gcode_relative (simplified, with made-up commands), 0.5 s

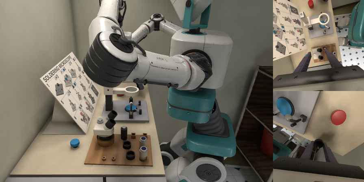R 342 -185 74, -34 -18 -92, 63 -77 -8, 42. L 334 213 279, 6 -10 -99, -96 -27 -3, 66. Base. Camera 50 805 535, 27 -86 -43, -95 -32 3

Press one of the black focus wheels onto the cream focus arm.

T1 G91 G1 X8.8 Y111.5 Z98.6 A23.4 B18.6 C0.2 S32.2
T2 G91 G1 X8.3 Y-86.3 Z68.2 A-15.6 B-3.4 C12.3 S65.8
